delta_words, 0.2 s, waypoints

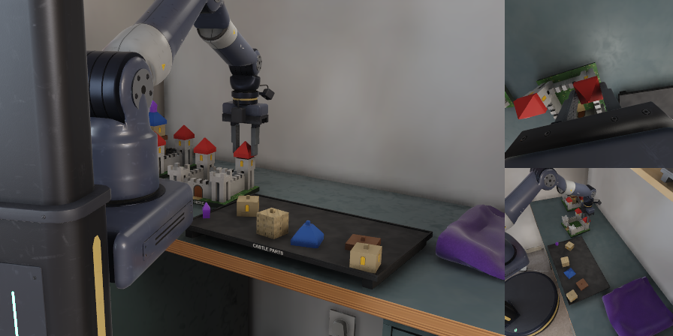R -15 350 1551, 1 100 0, 88 -1 -48, 43. Base. Camera 1202, 0 25 97, 100 -1 0

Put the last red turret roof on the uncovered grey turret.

R right 1 down 5 close 10 B500500500
